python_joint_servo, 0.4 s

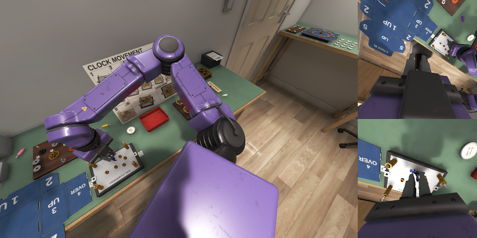R joints 115 31 71 115 80 92 44, 406 -57 67, 0 0 -100, 12 -99 0, 14. L joints 157 36 58 99 2 -121 92, 406 156 316, 0 1 -100, 0 -100 -1, 18. Torso joints 673. Base. Head -59 54. Camera 88 -63 529, 30 -50 -81, -86 -52 0
right.servo_j([2.015, 0.543, 1.244, 2.009, 1.404, 1.604, 0.771])
right.gripper.move(0.014)
left.servo_j([2.733, 0.634, 1.009, 1.732, 0.033, -2.104, 1.603])
left.gripper.move(0.018)
torso.move(0.673)
base.move(0.000, 0.000, 0.000)
head.move(-1.028, 0.941)

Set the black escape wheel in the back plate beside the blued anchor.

right.servo_j([2.055, 0.551, 1.267, 2.001, 1.435, 1.647, 0.738])
head.move(-1.027, 0.941)
